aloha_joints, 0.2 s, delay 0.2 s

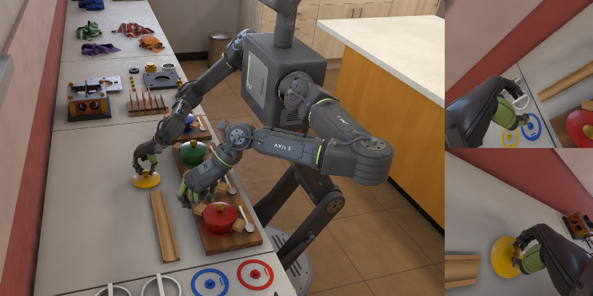R joints 42 17 -68 98 8 -101 91, 474 -65 45, 0 0 -100, 87 -49 0, 19, tips 14 29 124, 24 64 125, 6 62 125, -10 43 56, -22 41 51. L joints 29 92 -32 134 61 -61 51, 385 336 229, -1 0 -100, -100 1 1, 42, tips 15 -18 124, 24 -75 125, 6 -76 125, -10 -40 66, -21 -39 60. Torso joints 456. Base. Camera 599 1097 936, -28 -78 -56, -95 31 4
[0.501, 1.607, -0.554, 2.347, 1.069, -1.069, 0.893, 0.44, 0.015, -0.018, 0.124, 0.024, -0.075, 0.125, 0.006, -0.076, 0.125, -0.010, -0.040, 0.066, -0.021, -0.039, 0.060, 0.732, 0.297, -1.182, 1.712, 0.133, -1.766, 1.585, 0.20, 0.014, 0.029, 0.124, 0.024, 0.064, 0.125, 0.006, 0.062, 0.125, -0.010, 0.043, 0.056, -0.022, 0.041, 0.051, 0.456, 0.000, 0.000, 0.000]

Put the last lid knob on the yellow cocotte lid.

[0.501, 1.608, -0.555, 2.347, 1.069, -1.068, 0.893, 0.44, 0.015, -0.018, 0.124, 0.024, -0.076, 0.125, 0.006, -0.076, 0.125, -0.010, -0.040, 0.066, -0.021, -0.039, 0.059, 0.735, 0.301, -1.180, 1.710, 0.147, -1.757, 1.564, 0.29, 0.014, 0.024, 0.124, 0.024, 0.069, 0.125, 0.006, 0.068, 0.125, -0.011, 0.042, 0.056, -0.022, 0.041, 0.051, 0.456, 0.000, 0.000, 0.000]
